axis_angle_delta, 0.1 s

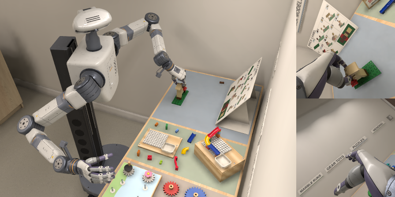R 253 -555 328, 93 35 9, 30 -87 39, 96, tips 15 -12 123, 21 106 124, 4 106 125, -13 107 122, -28 104 102. L 478 228 131, 9 30 -95, -96 28 0, 15, tips 15 -26 124, 15 -66 125, 6 -45 62, -10 -42 56, -22 -41 51. Base. Camera 529 -1186 1206, -14 75 -64, 99 15 -4

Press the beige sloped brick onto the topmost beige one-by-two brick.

right position: 0.0 0.0 0.0
left position: 0.0 0.0 -0.3; rotation: 0.42 0.58 0.70 0.7; gripper: 0.1; thumb: 0.2 -1.9 -0.5; index: 0.3 1.8 -0.6; middle: 0.0 0.0 0.0; ring: 0.0 0.0 0.0; little: 0.0 0.0 0.0
base: 0.0 0.0 0.0
